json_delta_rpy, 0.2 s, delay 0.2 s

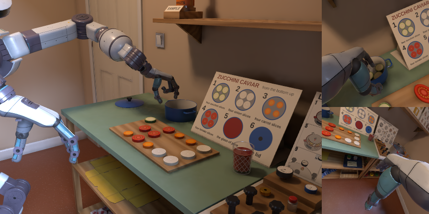R 490 -490 185, 0 0 -100, 100 0 0, 119, tips 21 -14 152, 30 130 154, 6 130 155. L 884 193 123, 20 -16 -97, -90 -43 -11, 43, tips 22 -14 149, 22 -102 151, 9 -54 93. Base. Camera 731 -1199 543, 8 95 -32, 100 -9 0

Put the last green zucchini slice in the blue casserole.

{"left": {"position": {"x": -29.5, "y": -8.0, "z": -24.8}, "rotation": {"roll": 3.9, "pitch": 3.7, "yaw": -4.4}}}
